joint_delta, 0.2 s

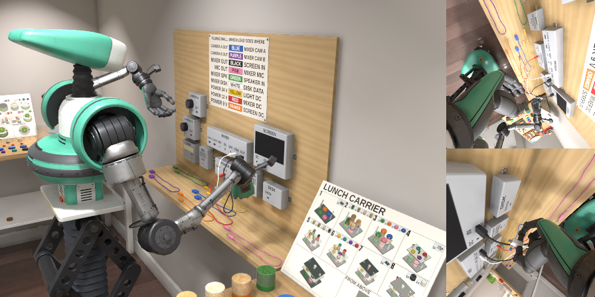R joints 12 19 -5 109 59 -77 115, 500 -98 196, 30 95 -4, 29 -14 -95, 1, tips 19 34 106, 23 56 109, 7 45 62, -10 43 55, -22 42 51. L joints -21 83 44 120 117 -75 134, 406 253 408, 35 -91 -21, -10 -25 96, 20, tips 15 -29 124, 21 -64 125, 4 -65 125, -12 -65 122, -28 -67 109. Torso joints 389. Base. Camera -330 -1337 737, 50 82 -28, 85 -52 1

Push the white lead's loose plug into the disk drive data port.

R466467512451481561513499t502514492i499486491m500500500r500500500l500500500 L500501500499501500500501t500500500i500500500m500500500r500500500l500500500 B500500500
